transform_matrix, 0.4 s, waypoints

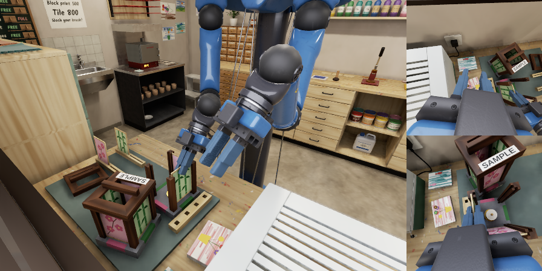R 602 55 172, 65 0 -76, 0 -100 0, 6. L 702 244 339, 60 -23 -76, -36 -93 1, 28. Base. Camera 979 434 590, -69 -53 -49, -61 79 0
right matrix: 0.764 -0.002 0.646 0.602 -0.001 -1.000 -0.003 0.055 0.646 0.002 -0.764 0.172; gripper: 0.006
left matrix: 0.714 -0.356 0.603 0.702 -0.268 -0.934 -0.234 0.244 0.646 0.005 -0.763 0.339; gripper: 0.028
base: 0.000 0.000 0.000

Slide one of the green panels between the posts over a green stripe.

right matrix: 0.764 -0.003 0.646 0.601 -0.001 -1.000 -0.003 0.055 0.646 0.001 -0.764 0.156; gripper: 0.025
left matrix: 0.714 -0.356 0.603 0.702 -0.268 -0.934 -0.234 0.244 0.647 0.005 -0.763 0.339
